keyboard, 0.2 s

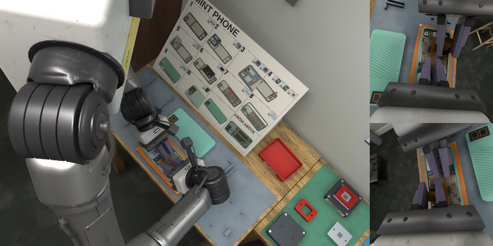R 71 1006 284, -59 68 44, 72 19 67, 18. L 59 1018 333, 51 66 -55, -73 0 -68, 8. Base. Camera 1054, 10 92 39, 99 -11 0

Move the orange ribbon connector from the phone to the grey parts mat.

R> x18 L> r2 x3
